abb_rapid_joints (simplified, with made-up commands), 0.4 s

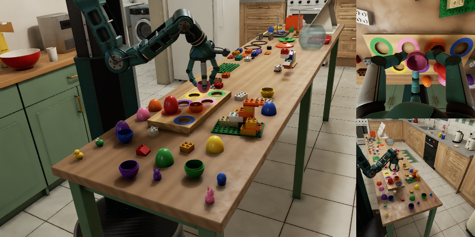R joints -78 11 113 24 -91 148, 115 390 108, 0 0 -100, 46 -89 1, 45, tips 0 -29 152, 29 17 152, -26 15 152. Torso joints 766. Base. Camera 1240 278 487, -91 1 -41, 4 100 -8
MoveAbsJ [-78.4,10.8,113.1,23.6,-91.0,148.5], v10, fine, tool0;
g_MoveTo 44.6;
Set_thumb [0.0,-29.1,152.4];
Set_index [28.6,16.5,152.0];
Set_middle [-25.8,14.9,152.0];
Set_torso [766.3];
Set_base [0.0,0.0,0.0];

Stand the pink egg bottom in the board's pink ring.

MoveAbsJ [-81.5,12.0,110.2,23.7,-89.1,148.5], v80, fine, tool0;
g_MoveTo 29.8;
Set_thumb [0.0,-19.3,149.2];
Set_index [16.7,10.1,147.9];
Set_middle [-13.4,7.8,147.2];
Set_base [-0.2,0.0,0.0];
